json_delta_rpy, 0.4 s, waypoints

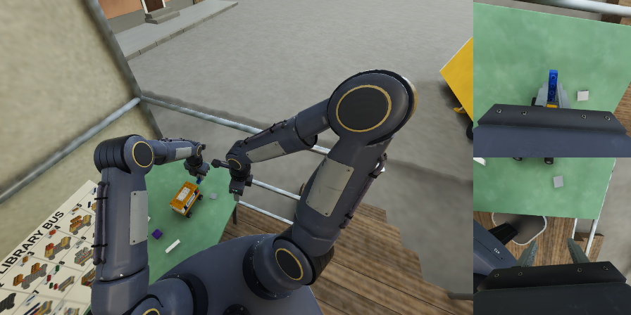R 331 -141 201, 0 0 -100, 82 -57 0, 62. L 536 -5 63, 0 0 -100, -66 -75 0, 15. Base. Camera 44 -27 805, 58 -21 -79, -34 -94 0

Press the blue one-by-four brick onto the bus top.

{"right": {"position": {"x": 0.1, "y": 0.1, "z": 0.0}}, "left": {"position": {"x": -30.7, "y": 30.7, "z": 94.0}, "rotation": {"roll": -0.1, "pitch": 0.2, "yaw": -22.2}, "grip": 0.00}, "base": {"forward": 0.1, "left": 0.0, "turn_left": 0.0}}
